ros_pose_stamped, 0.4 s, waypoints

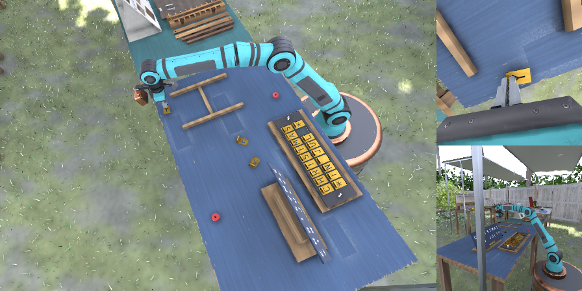R 841 -479 895, 0 0 -100, 44 90 0, 3. Base. Camera 1034 402 1918, -22 -44 -87, -80 59 -10
pose: {position: {x: 0.8409, y: -0.4792, z: 0.8947}, orientation: {x: -0.223, y: -0.975, z: 0.000, w: 0.001}}
gripper: {position: 0.0034}
base: {forward: 0.0000, left: 0.0000, turn_left: 0.000}

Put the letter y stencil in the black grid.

pose: {position: {x: 0.7851, y: -0.4027, z: 0.9458}, orientation: {x: -0.100, y: -0.995, z: 0.000, w: 0.001}}
gripper: {position: 0.0000}
base: {forward: 0.0001, left: 0.0000, turn_left: 0.000}
